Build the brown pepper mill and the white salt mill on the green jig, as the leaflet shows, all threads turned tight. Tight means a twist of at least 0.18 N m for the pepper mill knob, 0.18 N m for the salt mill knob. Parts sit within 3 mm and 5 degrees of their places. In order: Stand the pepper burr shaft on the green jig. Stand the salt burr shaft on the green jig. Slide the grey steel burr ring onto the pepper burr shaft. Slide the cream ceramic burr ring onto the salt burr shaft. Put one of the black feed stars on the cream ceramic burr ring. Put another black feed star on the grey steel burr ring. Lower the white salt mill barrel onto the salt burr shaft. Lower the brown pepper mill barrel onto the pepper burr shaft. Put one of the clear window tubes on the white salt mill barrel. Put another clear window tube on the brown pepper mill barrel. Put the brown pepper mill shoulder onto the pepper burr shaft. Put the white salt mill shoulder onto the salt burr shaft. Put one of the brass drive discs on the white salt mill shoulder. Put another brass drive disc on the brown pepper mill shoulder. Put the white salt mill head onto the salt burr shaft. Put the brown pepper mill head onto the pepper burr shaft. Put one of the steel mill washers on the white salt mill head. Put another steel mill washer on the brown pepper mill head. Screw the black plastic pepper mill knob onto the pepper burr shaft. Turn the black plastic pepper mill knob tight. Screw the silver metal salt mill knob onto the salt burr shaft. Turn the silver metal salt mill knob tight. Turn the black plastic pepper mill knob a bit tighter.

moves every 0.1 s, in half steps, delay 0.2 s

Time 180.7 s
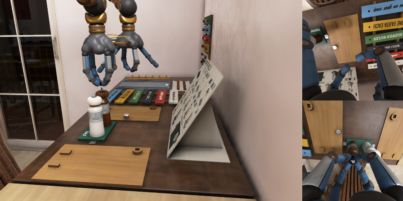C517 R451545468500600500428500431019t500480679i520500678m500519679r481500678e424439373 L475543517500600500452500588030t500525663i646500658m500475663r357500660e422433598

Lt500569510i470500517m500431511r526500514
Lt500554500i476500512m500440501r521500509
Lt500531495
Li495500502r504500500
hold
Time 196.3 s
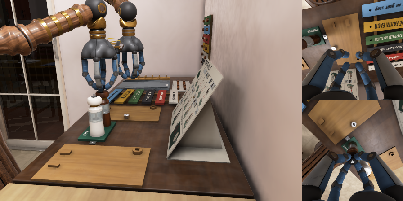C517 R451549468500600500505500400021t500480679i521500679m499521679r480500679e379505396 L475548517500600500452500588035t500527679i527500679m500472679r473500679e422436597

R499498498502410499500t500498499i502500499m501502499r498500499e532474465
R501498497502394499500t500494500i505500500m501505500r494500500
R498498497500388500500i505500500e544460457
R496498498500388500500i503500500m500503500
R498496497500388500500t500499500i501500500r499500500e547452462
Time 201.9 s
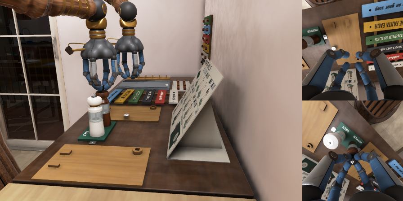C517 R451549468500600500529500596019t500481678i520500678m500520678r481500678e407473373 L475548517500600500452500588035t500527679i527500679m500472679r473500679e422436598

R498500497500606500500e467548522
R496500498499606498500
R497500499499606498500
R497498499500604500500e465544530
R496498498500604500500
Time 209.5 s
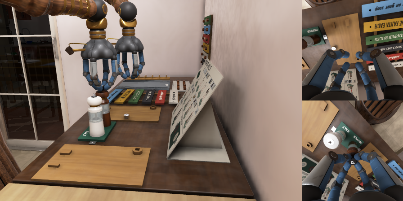C517 R451549468500600500527500596019t500481678i520501678m500520678r481500678e409470373 L475548518500600500452500588035t500527679i527500679m500472679r473500679e422436598

R496500498500604500500
R497500499500606500500
R497500499500606500500e465546527
R497500499499606498500
R499500498499606498500e466542532
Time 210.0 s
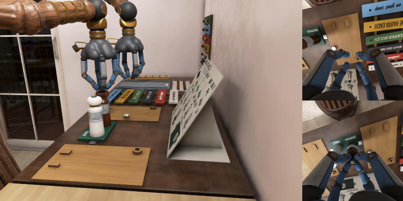C517 R451549468500600501596500528019t500481678i520501678m500520678r481500678e399485377 L475548517500600500452500588035t500527679i527500679m500472679r473500679e422436598

R497498499500604500500
R497500499500604500500e465538537
R496500498499606498500
R496500498499606498500e468532538
R497500499499606498500
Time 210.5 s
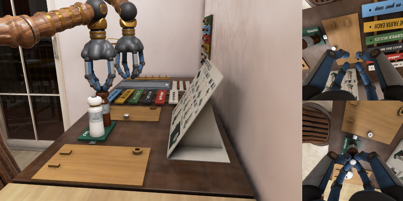C517 R451549468499600500575501434019t500481678i520501678m500520678r481500678e388497386 L475548518500600500452500588035t500527679i527500679m500472679r473500679e422436597

R499498498499602498500e474524536
R497500499499568498500t500513493i480499488r520501488
R497500499499526498500
hold
hold
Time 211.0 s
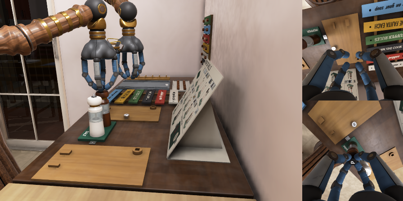C517 R451550468500600500503500400019t500481678i520500678m500520678r481500678e380505396 L475548518500600500452500588035t500527679i527500679m500472679r473500679e422436597

R499498498502496499500t500511494i483499490m500481489r517500490
R499498498502492499500t500505497i493500496m500492496r508500496
R496500498500488500500t500499500i501500500m500501500r499500500
R496500498500476500500t500499500
R499498498500442500500t500498500i501500500m500502500r499501500e525482479
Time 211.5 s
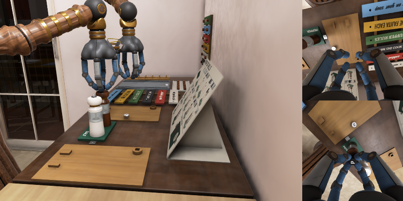C517 R451549468500600500507500400020t500480678i521500678m500520678r481500678e380505396 L475548517500600500452500588035t500527679i527500679m500472679r473500679e422436597

R499498498500410500500t500498500i502499500m501502500r498501500
R499498498500394500500t500496500i504499500m501503500r496501500e540464459
R498498497500390500500m501503499r496500499
R498498497500388500500t500498500i502500500m500502500r498500500e545454459
R497498499501388502500t500499500r498500500
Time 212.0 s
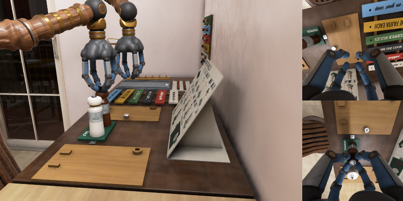C517 R451550468501600500571499430028t500476678i524500678m501524679r476500678e385500389 L475548518500600500452500588035t500527679i527500679m500472679r473500679e422436597

R499496498501390502500t500499500i501500500e546448465
R499496498501392502500m499501500
R498496497500392500500t500499500e545448473
R497498499500394500500
R499498498501394502500t500499501r499500501e540446481
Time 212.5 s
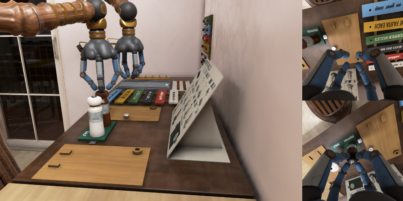C517 R451549468500600500596500527032t500474678i526500678m500526679r474500678e397487379 L475548518500600500452500588035t500527679i527500679m500472679r473500679e422435597

R497498499501394502500
R499496498500394500500
R497498499500396500500e537446490
R496498498500398500500
R498498497500398500500
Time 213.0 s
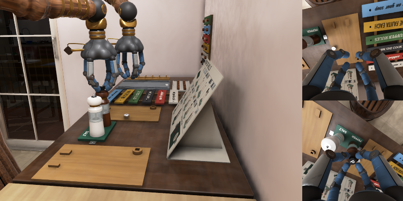C517 R451549468501600500527500596034t500473679i526500678m500527678r473500679e407473373 L475548517500600500452500588035t500527679i527500679m500472679r473500679e422436597

R499496498501398502500
R499496498501400502500e529450500
R498498497500400500500
R498498497500400500500
R497498499500402500500
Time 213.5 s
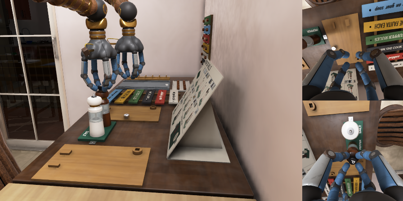C517 R451549468500600500436500576034t500473679i526500678m500527678r473500679e415459371 L475548517500600500452500588035t500527679i527500679m500472679r473500679e422436598

R497498499500402500500e522458507
R496498498500402500500
R499496498500402500500
R499496498500404500500e515464509
R496498498502414499500
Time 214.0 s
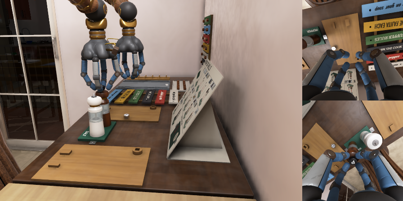C517 R451549468500600500400500492034t500473679i526500678m500527678r473500679e421448373 L475548518500600500452500588035t500527679i527500679m500472679r473500679e422436598

R498498497502448499500
hold
R497498499500498500500
hold
Rt500504500i498500501m500498501r504500500
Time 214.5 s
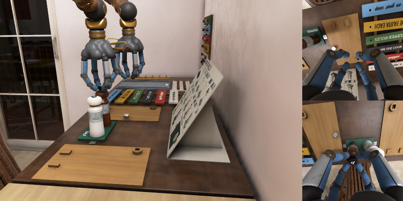C517 R451549468500600500417501444034t500473679i526500678m500527678r473500679e424441374 L475548517500600500452500588035t500527679i527500679m500472679r473500679e422435597

Rt500506500i496500501m500496501r506500500
Rm500495500
Rt500506500i494500500m500494500r506500500
Rt500506499i494500499m500494499r506500499
Rt500501499i496500499m500499499r506500499
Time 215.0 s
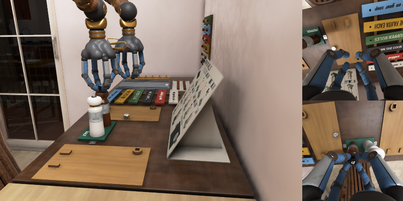C517 R451549468500600500417500444025t500479679i523500679m500523679r478500679e424442374 L475548518500600500452500588035t500527679i527500679m500472679r473500679e422435597

Rt500505497i493500496m500492496r507500496
Rt500510494i485500491m500484491r515500491
Rt500516491i477500486m500477486r522500486
Rm500477487
R498498497500510500500
R498498497500546500500m501478488e496514501
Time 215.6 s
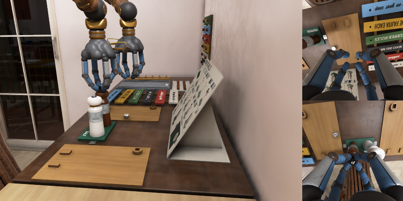C517 R451549468500600500417500444020t500481679i520500679m499521679r481500679e424442374 L475548518500600500452500588035t500527679i527500679m500472679r473500679e422435597

R499498498500580500500
R499498498500594500500
R496498498500598500500e485536495
R496500498500598500500
R497498499500596500500
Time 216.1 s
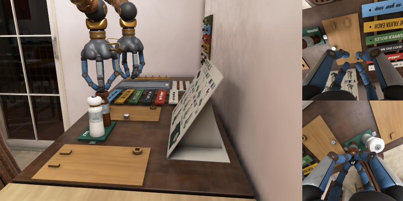C517 R451550468500600500400500492020t500481678i520500679m500520679r481500679e421447373 L475548518500600500452500588035t500527679i527500679m500472679r473500679e422435598

R497498499500598500500e480540499
R499500498500600500500
R499500498500602500500
R496498498500602500500e478544503
R496498498499602498500
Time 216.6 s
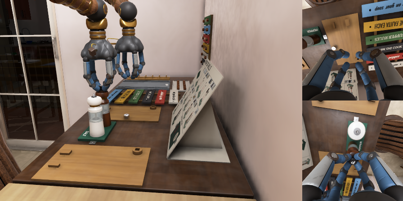C517 R451550468500600500435500576020t500482678i520500678m500520679r481500679e416458372 L475548518500600500452500588035t500527679i527500679m500472679r473500679e422435598

R497500499499598498500
R497500499500566500500
R496498498500526500500
hold
hold
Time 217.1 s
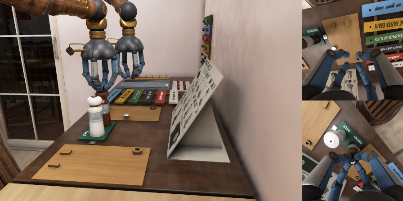C517 R451550468500600500516500599020t500482678i520500679m500520679r481500679e409470372 L475548518500600500452500588035t500527679i527500679m500472679r473500679e422436598

R497498499500496500500t500509495i487500493m500486493r513500493
R497498499500492500500t500502499i498500499m500498499r502500499
R497500499502486499500t500499500i501500500m500501500r499500500
R499500498502476499500t500499500i501500500m500501500r499500500e512482500
R498500497500446500500t500498500i502499500m501502500r499501500
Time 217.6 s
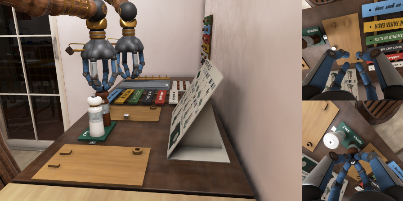C517 R451550468500600500515500599021t500481679i521500679m499521679r481500679e409470373 L475548517500600500452500588035t500527679i527500679m500472679r473500679e422436598

R499498498500414500500t500498500i502499500m501502500r498501500
R497498499500400500500t500494499i505500499m501505499r494501499
R497496499500400500500t500495500i504500500e528450503
R496496498500402500500i503500500m500502500r496500500
R498496497500402500500
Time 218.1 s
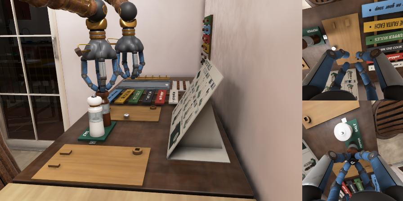C517 R451550468500600500457500590028t500477679i524500679m500524679r477500679e414462372 L475548517500600500452500588035t500527679i527500679m500472679r473500679e422436597

R498498497500400500500e522458505
R499498498500400500500
R497498499500402500500
R497498499500402500500e517464508
R498496497502402499500
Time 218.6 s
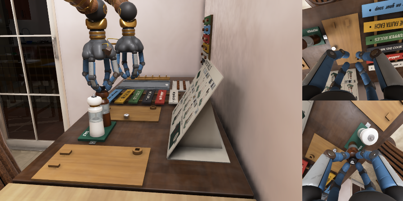C517 R451550468500600500401500517034t500474679i527500679m500527679r473500679e421449373 L475548517500600500452500588035t500527679i527500679m500472679r473500679e422436597

R498498497500402500500
R496498498500402500500e515464512
R497498499500418500500
R499496498500456500500
hold
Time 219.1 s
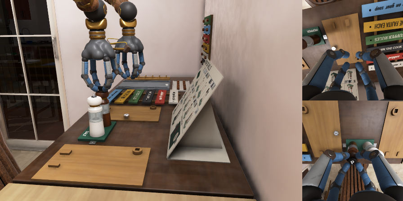C517 R451550468500600500428500430034t500474679i527500679m500526679r473500679e425439375 L475548517500600500452500588035t500527679i527500679m500472679r473500679e422436598

hold
hold
Rt500504500i496500500m500495500r504500500
Rt500505500i495500500r505500500
Rt500505500m500495500r505500500
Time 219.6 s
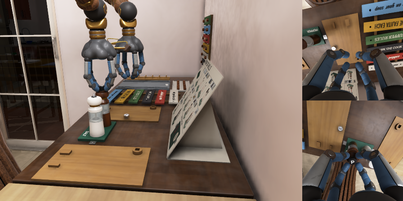C517 R451549468500600500443500418034t500474679i527500679m500526679r473500679e426437375 L475548517500600500452500588035t500527679i527500679m500472679r473500679e422436598

Rt500505500i495500500m500494500r505500500
Rt500505500i495500500m500494500r505500500
Rt500501500i495500500m500499499r506500500
Rt500505497i494500496m500492495r507500496
Rt500510494i486500492m500483491r515500491
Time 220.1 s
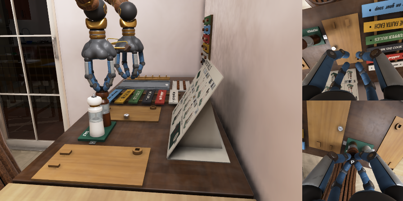C517 R451549468500600500443500418022t500480680i521500679m500521680r479500680e426437375 L475548518500600500452500588035t500527679i527500679m500472679r473500679e422436598

Rt500516491i479500486m500476486r522500486
Ri479500487
R497498499500514500500
R497500499500552500500
R498500497502584499500e488530493
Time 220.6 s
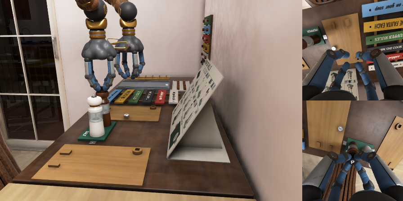C517 R451549468500600500443500418019t500481679i519500678m500520679r481500679e426437375 L475548518500600500452500588035t500527679i527500679m500472679r473500679e422436598

R498500497500596500500i480501488
R497500499500598500500
R496500498500598500500e485536495
R498500497500598500500
R497500499500598500500
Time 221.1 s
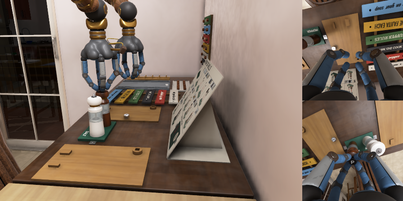C517 R451550468500600500403500477019t500481679i519500678m501519679r481501679e422445373 L475548517500600500452500588035t500527679i527500679m500472679r473500679e422435597

R497500499499598498500e483540499
R496500498500598500500
R496500498500598500500
R499500498500600500500e479542504
R497500499500602500500m498478487r521498487
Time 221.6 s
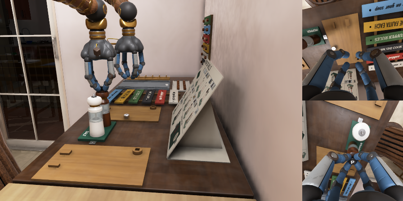C517 R451550468500600500424500565019t500481679i519499678m501520679r481501678e417456371 L475548518500600500452500588035t500527679i527500679m500472679r473500679e422436598

R497500499500602500500
R497500499500602500500e474548508
R499500498500602500500
R499500498500604500500
R497500499500606500500e468548516
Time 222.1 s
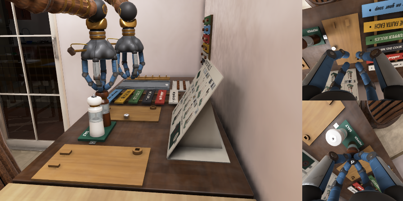C517 R451550468500600500510500599019t500481679i520499678m501519679r481501678e410469372 L475548517500600500452500588035t500527679i527500679m500472679r473500679e422436597

R497500499499606498500i479503488m497478487r520497488
R497500499499606498500
R497500499502608499500e465550523
R499500498502608499500i479504488m495478487
R498500497499594498500
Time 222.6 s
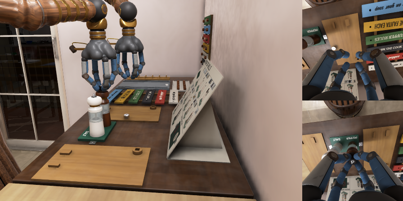C517 R451550468500600500589500545019t500481679i520498678m502519679r481501678e400483377 L475548517500600500452500588035t500527679i527500679m500472679r473500679e422435597

R496500498499554498500
Ri479506488m493478488r519494489
hold
Rt501515491i479509488m491478487r520491488
R499500498500506500500
